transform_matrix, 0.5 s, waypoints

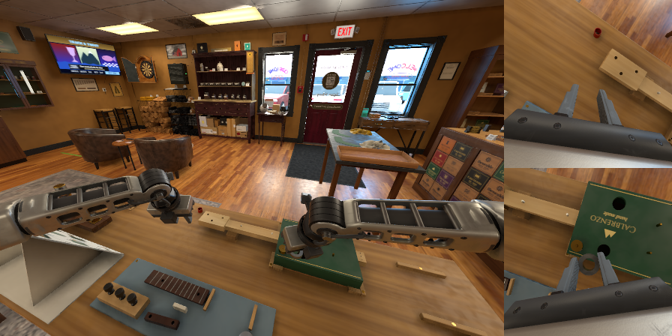R 473 -47 102, 37 15 -92, 38 -93 0, 34. L 508 321 113, 41 8 -91, 21 -98 1, 35. Base. Camera 130 16 515, 88 16 -44, 18 -98 0
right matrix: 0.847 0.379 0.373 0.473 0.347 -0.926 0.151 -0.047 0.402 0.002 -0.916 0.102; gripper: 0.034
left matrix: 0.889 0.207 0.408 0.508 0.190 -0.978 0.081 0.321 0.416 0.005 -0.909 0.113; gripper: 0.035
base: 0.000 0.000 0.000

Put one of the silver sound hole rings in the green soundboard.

right matrix: 0.851 0.371 0.371 0.499 0.339 -0.929 0.150 -0.073 0.400 -0.002 -0.916 0.079; gripper: 0.024
left matrix: 0.889 0.207 0.408 0.509 0.190 -0.978 0.082 0.321 0.416 0.005 -0.909 0.114
